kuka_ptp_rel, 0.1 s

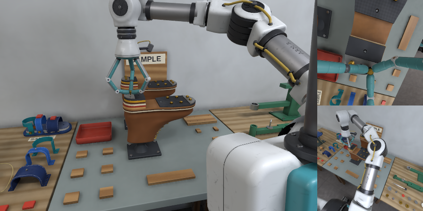R joints 131 4 -105 62 -58 95 77, 586 110 237, 0 0 -100, -93 37 0, 9, tips 0 -10 167, 11 5 167, -9 6 167. Torso joints 210. Base. Camera -76 247 485, 87 -32 -38, -34 -94 0

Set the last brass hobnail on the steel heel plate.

PTP_REL {A1 -0.10, A2 0.01, A3 -0.03, A4 0.07, A5 -0.07, A6 -0.12, A7 0.04}
GRIP(0.0)
